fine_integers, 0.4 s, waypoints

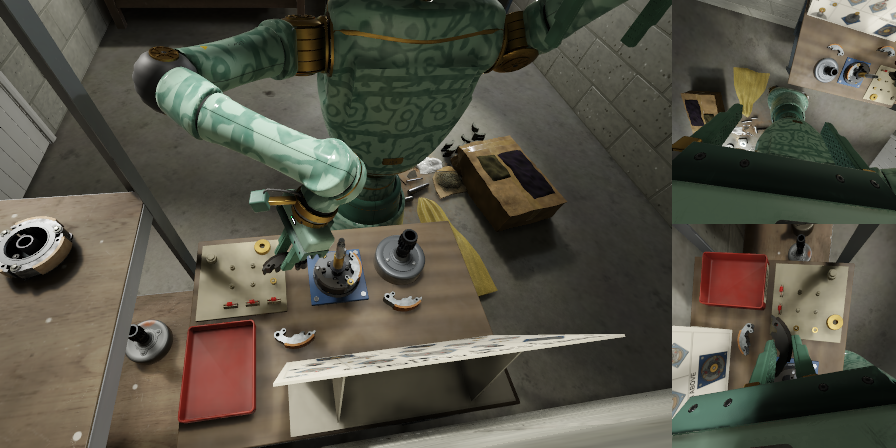R 494 -308 998, 11 -39 -91, -95 -30 1, 23. L 374 139 1322, 3 -1 -100, 0 -100 1, 110. Base. Camera 781 -286 1527, -55 12 -83, 14 99 6
49448,-30807,99783,22947,-16775,4828,2267,37372,13878,132160,31338,52,426,11000,0,0,0

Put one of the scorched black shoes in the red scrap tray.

58353,-41375,93121,20120,-19384,4338,0,37365,13869,132170,31341,53,421,11000,-2,1,-1
